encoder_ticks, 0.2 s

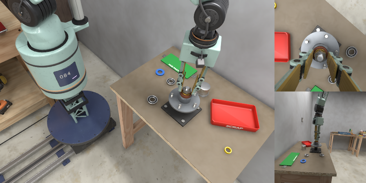R joints -26 36 110 0 34 84, 674 314 166, 0 0 -100, -85 -53 0, 41. Torso joints 143. Base. Camera 947 -194 805, -48 40 -78, 65 76 0
1752,2458,3302,2047,2435,3007,41,143,0,0,2048

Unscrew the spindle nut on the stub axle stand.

1752,2458,3301,2048,2435,3232,41,143,0,0,2048
